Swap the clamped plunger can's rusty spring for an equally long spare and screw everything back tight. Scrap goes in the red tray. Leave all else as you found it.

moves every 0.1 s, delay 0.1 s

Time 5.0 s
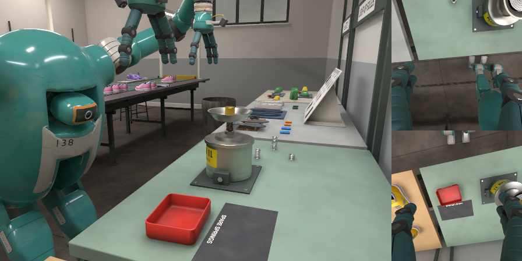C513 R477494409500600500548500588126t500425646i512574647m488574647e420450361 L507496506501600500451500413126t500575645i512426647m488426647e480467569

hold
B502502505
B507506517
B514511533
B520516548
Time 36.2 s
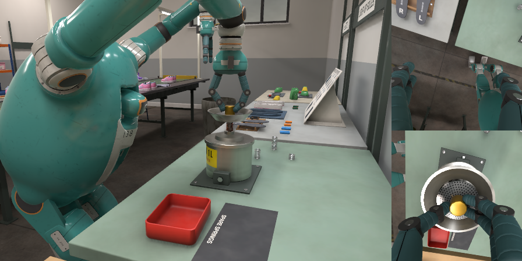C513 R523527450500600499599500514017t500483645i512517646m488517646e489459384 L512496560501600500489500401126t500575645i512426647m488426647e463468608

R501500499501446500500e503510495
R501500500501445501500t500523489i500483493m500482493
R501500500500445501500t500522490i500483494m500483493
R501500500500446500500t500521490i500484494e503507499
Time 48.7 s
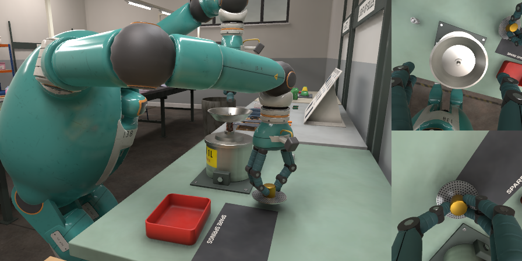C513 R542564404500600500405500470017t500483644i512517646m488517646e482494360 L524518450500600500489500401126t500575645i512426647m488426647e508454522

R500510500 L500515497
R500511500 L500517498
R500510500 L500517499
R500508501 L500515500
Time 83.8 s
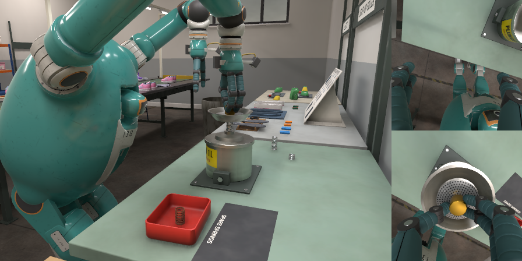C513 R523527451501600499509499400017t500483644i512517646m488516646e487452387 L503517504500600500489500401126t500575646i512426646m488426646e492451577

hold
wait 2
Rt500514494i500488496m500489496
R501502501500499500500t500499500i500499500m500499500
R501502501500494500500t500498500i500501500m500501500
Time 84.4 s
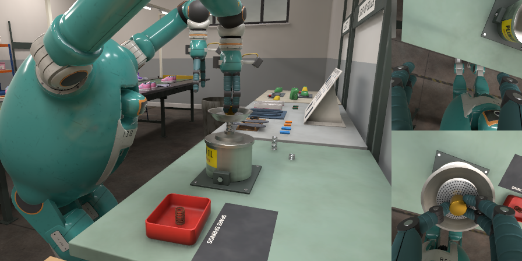C513 R523527451501600500502500400018t500482644i512518646m488517646e486452387 L503517504500600500489500401126t500575646i512426646m488426646e492451577

R500502500500487501500t500497500i500502500m500502500e501501500
R500502500500473501500i500502500m500502500
R500501500500459500500
R500500500501450500500e503510494
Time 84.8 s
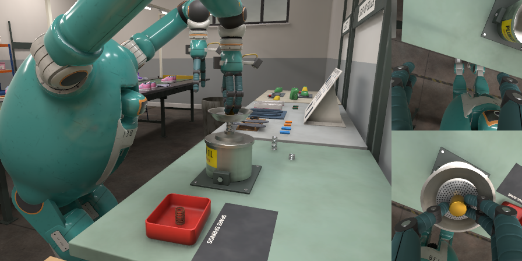C513 R523527451500600499531499405024t500479644i512521646m488520646e488454386 L503517504500600500489500401126t500575646i512426646m488426646e492450577

R499499500501445500500
R499499499500443500500
R500499499500442500500e504510496
R500500499500442500500
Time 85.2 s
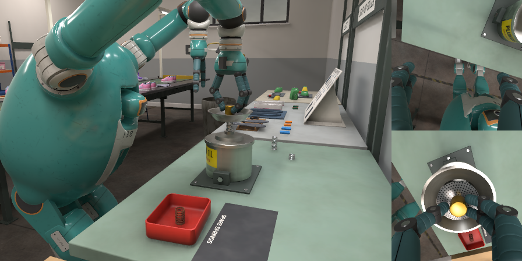C513 R523527450500600500591500458024t500479644i512521646m488520646e489459384 L503517504500600500489500401126t500575646i512426646m488426646e492451577

R500500499500443500500
R500501499500443500500e504510498
R501500499500442500500
R501500499500442500500
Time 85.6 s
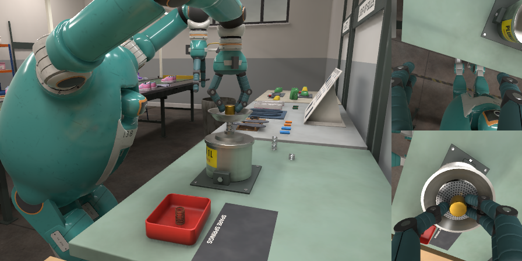C513 R523527450501600500591500542024t500479644i512521646m488520646e491463382 L503517504500600500489500401126t500575646i512426646m488426646e492451577

R501499499500442501500e503508498
R501500500500442501500
R500500500500442500500i500501500m500501500
R501501500500443500500t500499500e504511499
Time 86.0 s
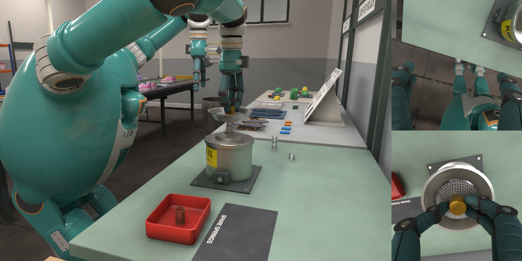C513 R524527450500600500526500597024t500479644i512521646m488520646e492468381 L503517504500600500489500401126t500575646i512426646m488426646e492450577

R501499500500443500500
R501500500500442500500t500498501i500501500m500502500e504509500
R501499500500442500500t500498501
R501500501500442500500i500501500e503506501
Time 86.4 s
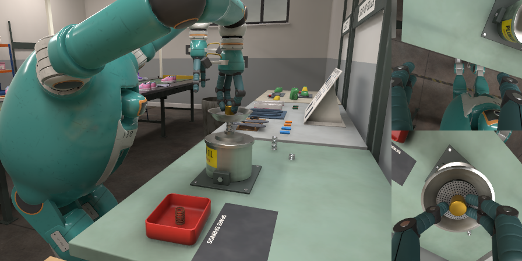C513 R524526450500600500444500583027t500478645i512522646m488522646e493472381 L503517504500600500489500401126t500575646i512426646m488426646e492450577

R500501501500442500500
R500500501500442500500
R500499501500444500500t500499500e503508501
R500500501500449500500
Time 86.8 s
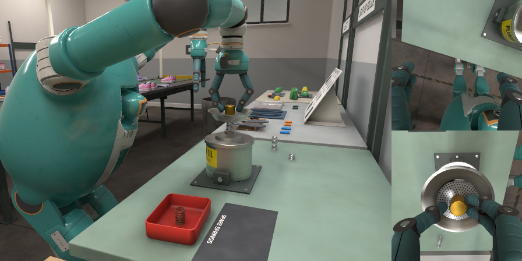C513 R524526450500600500400500500029t500477645i512523646m488522646e495476381 L503517504500600500489500401126t500575646i512426646m488426646e492451577

R500500501500456500500
R500501500499474500500e501501501
R501500500500491500500
hold
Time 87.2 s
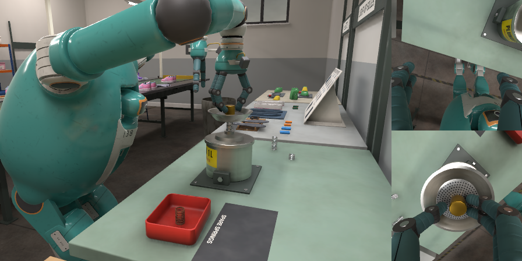C513 R524526450500600500409500459029t500476645i512523646m488522646e495477381 L503517504500600500489500401126t500575646i512426646m488426646e492451577

hold
Rt500503500i500496500m500497500
Rt500510500i500490500m500490500
Rt500507498i500495499m500495499
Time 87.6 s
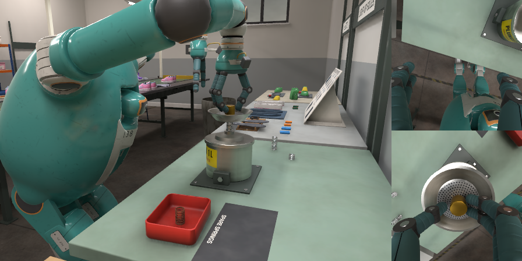C513 R524526450500600500409500459024t500479645i512520647m488520646e495477381 L503517504500600500489500401126t500575646i512426646m488426646e492451577

Rt500516494i500488496m500488496
R500500500t500524487i500481491m500481491
Rt500526486i500479491m500479491
R500499500500503500500t500527485i500477490m500477490
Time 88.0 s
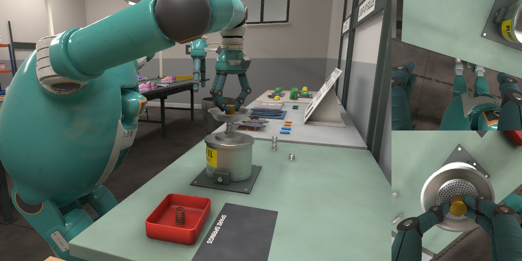C513 R524527450500600500409500460017t500483644i512517646m488518645e495477381 L503517504500600500489500401126t500575646i512426646m488426646e492451577

R500499500500516500500t500527486
R500499500500532500500i500478491
R500499500500545500500
R500499500500552500500e497490500
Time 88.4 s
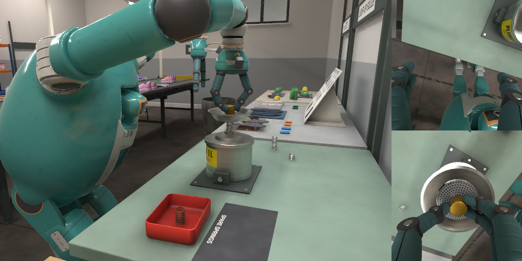C513 R524527450500600500400500501017t500483644i512517646m488517645e495476381 L503517504500600500489500401126t500575646i512426646m488426646e492451577

R499499500500554499500
R499499500500555499500
R499499500500555500500e498492501
R499499500500555500500
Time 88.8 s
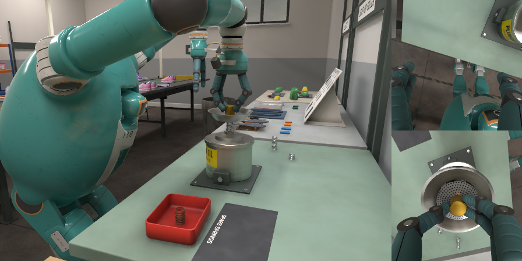C513 R524527450500600500433500574017t500483644i512517646m488517645e494472381 L503517504500600500489500401126t500575646i512426646m488426646e492451577

R499499500500555500500e496489501
R499499500500555500500
R499499501499555500500
R499499501499555500500e497488504
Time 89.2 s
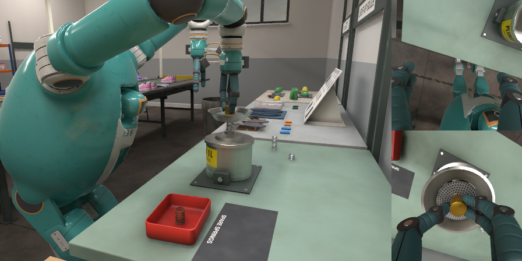C513 R523527450500600500519501598017t500483644i512516646m488517645e492468381 L503517504500600500489500401126t500575646i512426646m488426646e492450577

R499499501500555499500
R499499501500555499500
R500499501500555500500
R500499501500555500500e496488504
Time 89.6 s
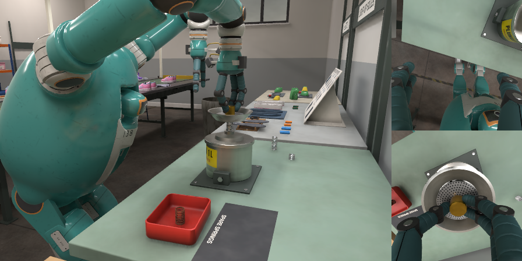C513 R523527450500600500579500561017t500483644i512516646m488517645e491464382 L503517504500600500489500401126t500575646i512426646m488426646e492450577

R500499501500555500500
R500499501500555500500
R500499501500555500500e497489505
R500499501500555500500
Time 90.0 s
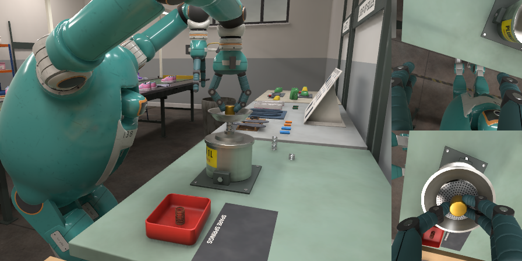C513 R523527450500600500599500484017t500483644i512516646m488517645e489460383 L503517504500600500489500401126t500575646i512426646m488426646e492451577

R500499501500555500500
R501499501500555500500e496488507
R501499501500555500500
R500499501500554500500
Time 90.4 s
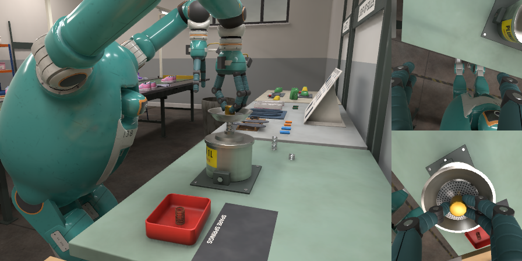C513 R523527451501600500555500416017t500483644i512516646m488517645e488455386 L503517504500600500489500401126t500575646i512426646m488426646e492451577

R500499500500548500500e496489506
R500499500500538501500
R500499500500522500500
R500499500500508500500
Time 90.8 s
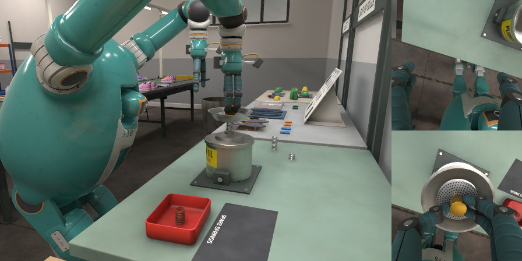C513 R524527451500600500503500400017t500483644i512516646m488517645e486452387 L503517504500600500489500401126t500575646i512426646m488426646e492450577

hold
hold
Rt500514494i500489496m500488496
R499499500500499500500t500499500i500499500m500499500
R499499500500494500500t500499500i500501500m500501500
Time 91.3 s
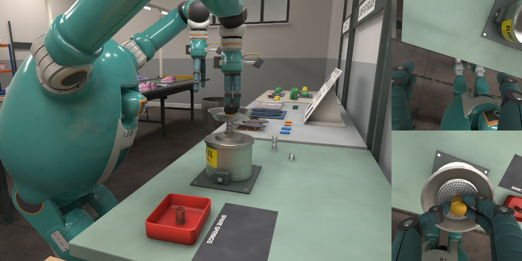C513 R524527451500600500502500400018t500482644i512517646m488518646e486452387 L503517504500600500489500401126t500575646i512426646m488426646e492450577

R499499500500487500500t500498500i500503500m500503500
R499500500500473500500t500499500
R499500500500459500500e503508496
R499501500500450500500t500499500
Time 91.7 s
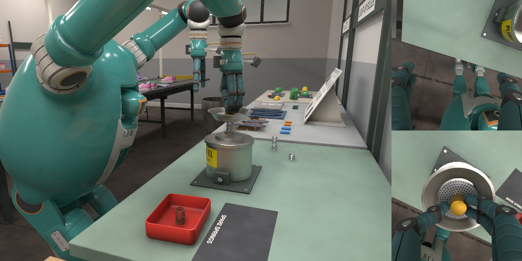C513 R523527451501600500548499413023t500480644i512520646m488521646e487454386 L503517504500600500489500401126t500575646i512426646m488426646e492451577

R499500500500445500500e504510495
R500500499500443501500t500500499
R500500499500442501500
R500501499500442500500e503511494
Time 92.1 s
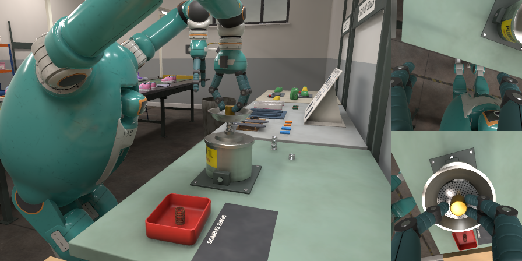C513 R523527451500600500595500469024t500480644i512520646m488521646e489459384 L503517504500600500489500401126t500575646i512426646m488426646e492450577

R500500499500443500500
R500500499500442500500t500500501i500501500e502509495
R501500499500442500500
R501500499500443500500
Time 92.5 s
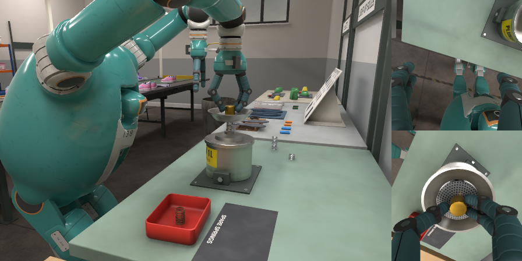C513 R523527450501600500585500552024t500479644i512521646m488521646e491464382 L503517504500600500489500401126t500575646i512426646m488426646e492451577

R501500499500442501500e503509498
R501500499500442501500
R500500500500442500500
R501500500500443500500t500499500e503509498
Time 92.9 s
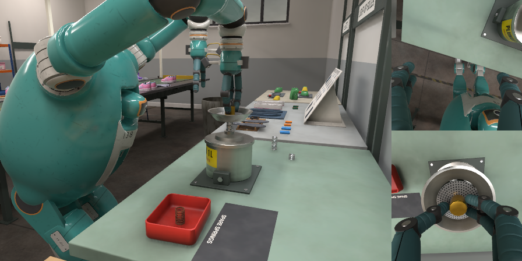C513 R523526450500600500515500599024t500480645i512521646m488521646e492468381 L503517504500600500489500401126t500575646i512426646m488426646e492451577

R501500500500443500500m500501500
R501500501500442500500t500498500i500501500e503507500
R500501501500442500500
R501500501500442500500t500498501m500501501
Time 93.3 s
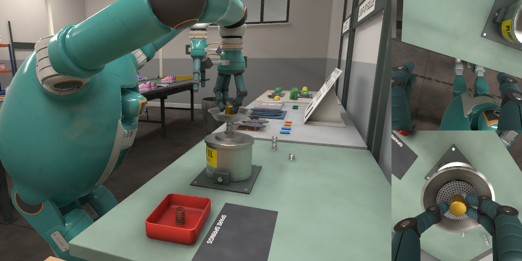C513 R524527450500600500427500568027t500478645i512522646m488522646e493472381 L503517504500600500489500401126t500575646i512426646m488426646e492451577

R501501500500442500500e503507501
R500500501500442500500i500501500
R500499501500443500500t500499500m500501500
R500500501500448500500
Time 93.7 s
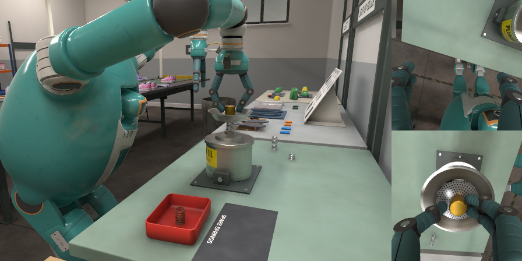C513 R524527450500600500400500500029t500476645i512523646m488523647e495476381 L503517504500600500489500401126t500575646i512426646m488426646e492451577

R500500501500456500500e502505501
R500500500500474500500
R500500500500491500500
hold
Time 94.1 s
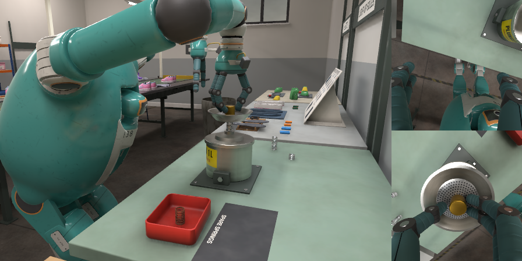C513 R524527451500600500409500459030t500476645i512523646m488523647e495477381 L503517504500600500489500401126t500575646i512426646m488426646e492451577

hold
Rt500508500i500492500m500491500
Rt500503499i500498499m500497499
Rt500512496i500491498m500490497
Rt500502500i500499500m500498500
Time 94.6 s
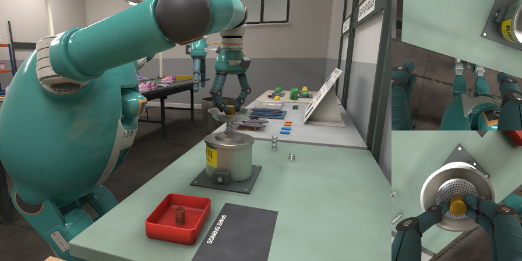C513 R524526451500600500409500459020t500481645i512519646m488518646e495477381 L503517504500600500489500401126t500575646i512426646m488426646e492451577

Rt500513496i500490497m500489497
Rt500523490i500482493m500481493
Rt500529484i500477490m500476489
Rt500528485
R500500499499509500500t500528485i500477491m500477490
R500500499499525500500
R500500499500539500500e497492499
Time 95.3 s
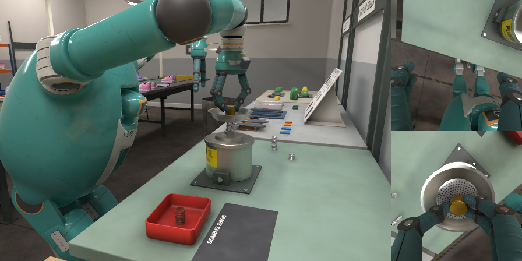C513 R524527451500600499405500469017t500483644i512517646m488517646e495477381 L503517504500600500489500401126t500575646i512426646m488426646e492451577

R500500499501548500500
R499500499500553500500
R499500499500555500500e497492499
R499500499500555499500
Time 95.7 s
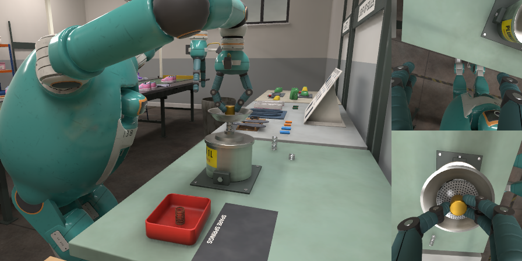C513 R524527450500600500408500540017t500483644i512517646m488517646e494473381 L503517504500600500489500401126t500575646i512426646m488426646e492451577

R499500499499555499500
R499500499500555500500e498492501
R499500500500555500500
R499500500500555500500e496489502
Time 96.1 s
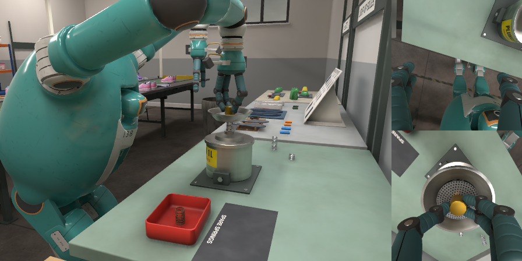C513 R524527450500600500467500595017t500483644i512517646m488517646e493470381 L503517504500600500489500401126t500575646i512426646m488426646e492450577

R499500500500555500500
R499500501500555500500
R499500501499555500500e497490502
R499500501500555500500
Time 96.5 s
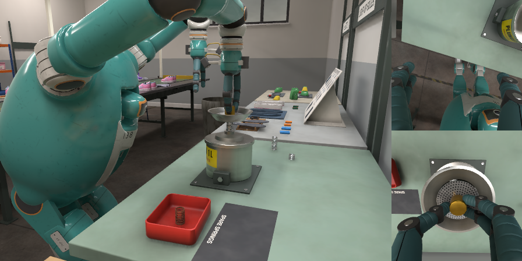C513 R523527450500600500547500588017t500483644i512517646m488517646e491466381 L503517504500600500489500401126t500575646i512426646m488426646e492451577

R499500501500555500500e496488503
R499500501500555500500
R500500502499555500500
R500500501499556500500e497489505
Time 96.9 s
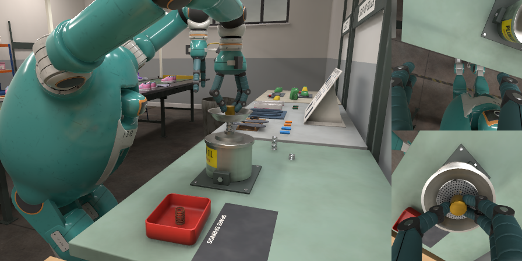C513 R523527450500600500597500525017t500483644i512517646m488517646e490462383 L503517504500600500489500401126t500575646i512426646m488426646e492451577

R500500501500555500500
R500500501500555500500
R501500501500555500500e496489505
R501500501500555500500
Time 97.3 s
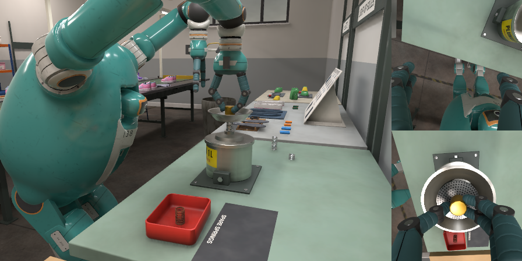C513 R523527450500600500584500446017t500483644i512517646m488517646e488457384 L503517504500600500489500401126t500575646i512426646m488426646e492451577

R501500501500555500500
R501500501500551500500e496488507
R501500500500544500500
R501500500500531500500
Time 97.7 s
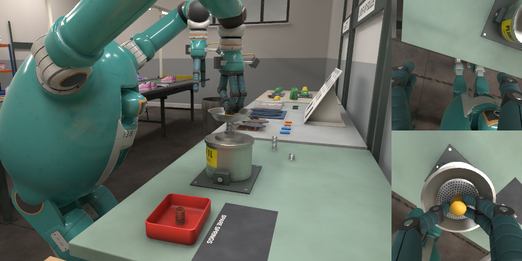C513 R524527451500600500522500402017t500483644i512517646m488517646e487452387 L503517504500600500489500401126t500575646i512426646m488426646e492451577

R500500500500514500500
hold
hold
hold
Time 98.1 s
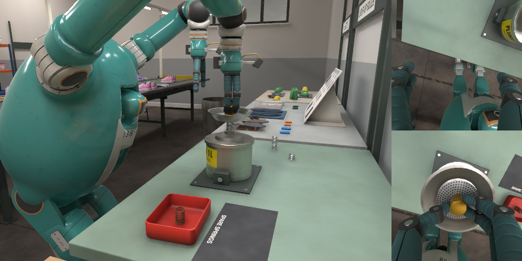C513 R524527451501600500502500400017t500483644i512517646m488517646e486452387 L503517504500600500489500401126t500575646i512426646m488426646e492451577

Rt500515494i500488496m500488496
Rt500499500i500499500m500499500
R500500500500495500500t500498500i500501500m500501500
R500500500500487500500t500498500i500503500m500503500
R500501500500473501500t500498500i500503500m500503500
R500501500500459501500e504509496
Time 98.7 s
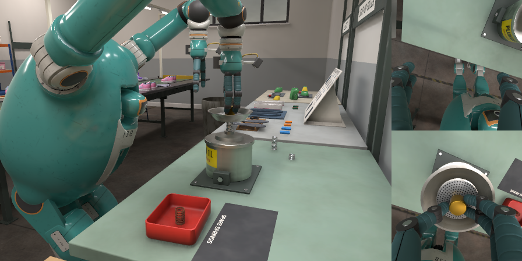C513 R523527451501600500516500401023t500480645i512520646m488519647e487454386 L503517504500600500489500401126t500575646i512426646m488426646e492451577

R500500499500450500500
R499500499500445500500e503509495
R499500499500443500500t500499500i500501500m500502500
R499500499500442500500t500498500
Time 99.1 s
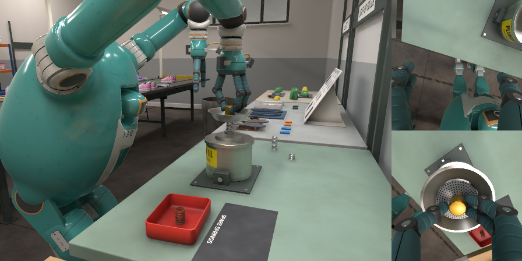C513 R523527450500600499586499449025t500479645i512521646m488521647e489458384 L503517504500600500489500401126t500575646i512426646m488426646e492451577

R500500499501442500500i500502500e503511494
R500500499500442501500m500501500
R500500499500442500500i500501500
R501501499500442500500t500499501e503509497
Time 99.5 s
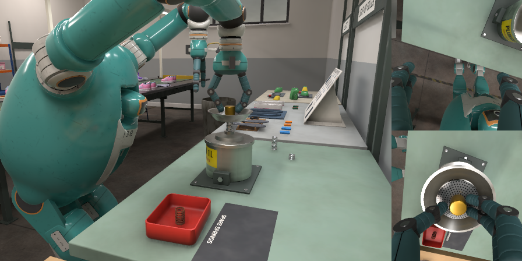C513 R523527450500600500597500523029t500477645i512523646m488522647e490463382 L503517504500600500489500401126t500575646i512426646m488426646e492451577

R501500499500442500500
R501500500500442500500
R501501500500443501500e504510499
R501500499500442500500
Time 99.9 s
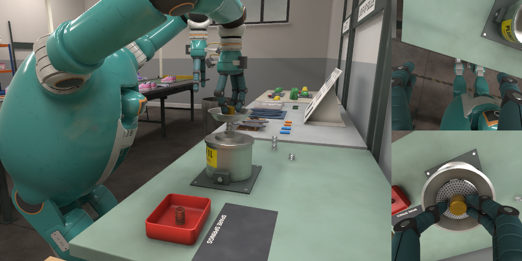C513 R523527450500600500546500589030t500476646i512523646m488523647e492467381 L503517504500600500489500401126t500575646i512426646m488426646e492450577

R501500500500442500500
R501500500500442500500e503508500
R501500501500442500500
R500500500500443500500
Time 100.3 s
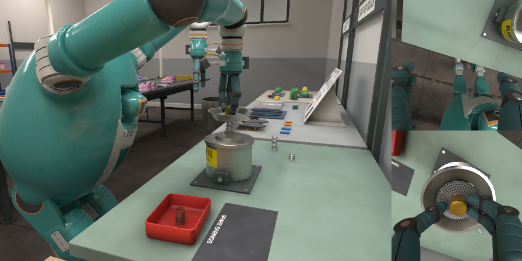C513 R524527450500600500461500592030t500476646i512523646m488523647e493471381 L503517504500600500489500401126t500575646i512426646m488426646e492451577

R500500501500442500500e502507499
R501500501500442500500
R501500501500442500500
R500501501500443500500e503508501
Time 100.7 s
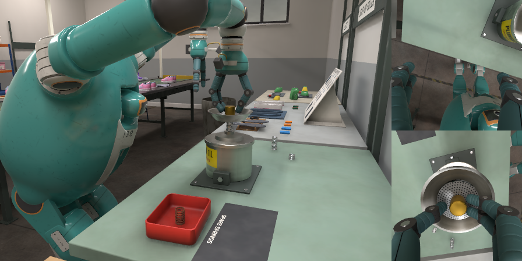C513 R524527450500600500402500520030t500476646i512523646m488523647e495475381 L503517504500600500489500401126t500575646i512426646m488426646e492451577

R500500501500448500500
R500499501500456500500
R500500500499474500500
R500500500500491500500
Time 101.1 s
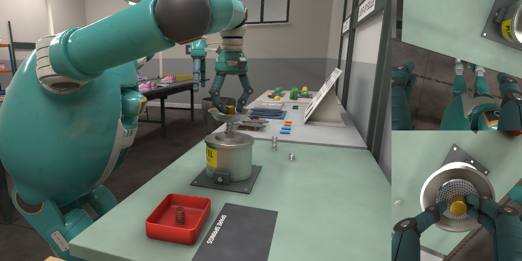C513 R524527450500600500408500461030t500476646i512523646m488523647e496478381 L503517504500600500489500401126t500575646i512426646m488426646e492450577

hold
R500500500500500500500
R500500500t500505500i500496500m500496500
Rt500506500i500490500m500490500
Rt500506500i500490500m500495500
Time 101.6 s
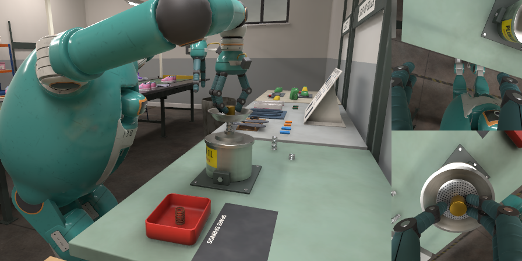C513 R524527450500600500409500458026t500478646i512521647m488521647e496478381 L503517504500600500489500401126t500575646i512426646m488426646e492450577

Rt500506500i500495500m500499500
Rt500507497i500496498m500495498
Rt500518492i500488495m500486495
R500501500500503500500t500522489i500483493m500481493
R500500500500517500500i500483493e499496500
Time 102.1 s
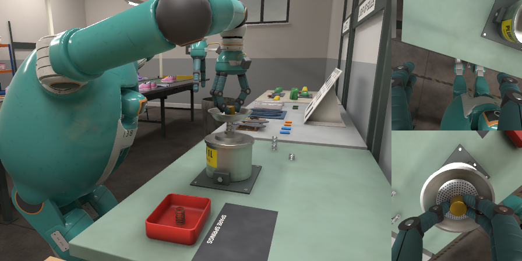C513 R524527450500600500409500458018t500482645i512517647m488518647e496478381 L503517504500600500489500401126t500575646i512426646m488426646e492450577

R500500499500533500500t500522490i500483493m500481493
R500500499500545500500e497493498
R500500499500551500500
R499500499500554500500e497491500
